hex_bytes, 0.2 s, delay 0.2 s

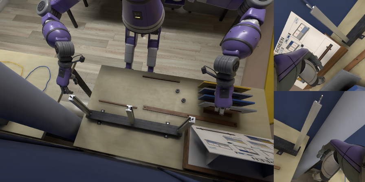R -381 745 372, 1 100 0, -40 0 -92, 42, tips 15 18 124, 23 75 126, 6 75 125, -10 40 66. L 364 704 244, 37 93 2, 19 -10 98, 20, tips 15 -29 124, 24 -64 125, 6 -64 125, -10 -40 66. Base. Camera 1657, -4 91 42, 100 4 0

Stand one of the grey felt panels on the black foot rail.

8008008008008008009038008008008008008008008008008008008006E382C89D7E09B07FBCB6800800800800800800800800800800800800800800800
